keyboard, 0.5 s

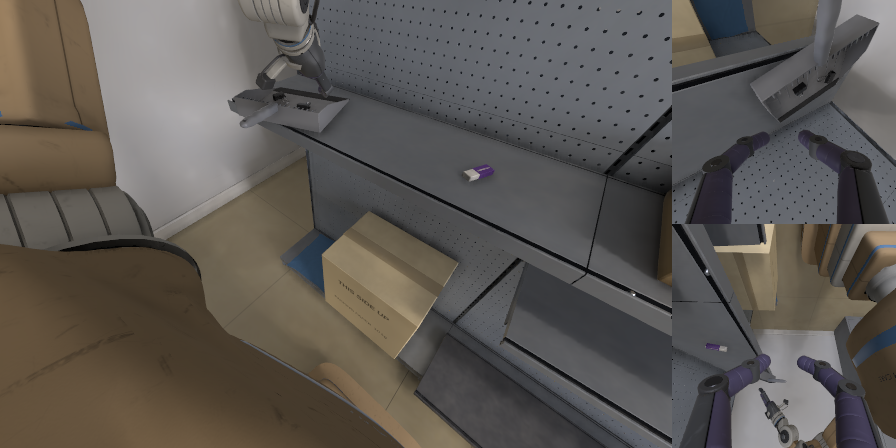R 303 194 83, -52 71 48, -67 0 -74, 30, tips 0 -24 146, 0 23 146. L -47 181 547, 8 64 76, -71 -50 50, 32, tips 0 25 146, 0 -24 146. Camera 1274, 0 75 66, 100 0 0

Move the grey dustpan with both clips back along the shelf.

esc
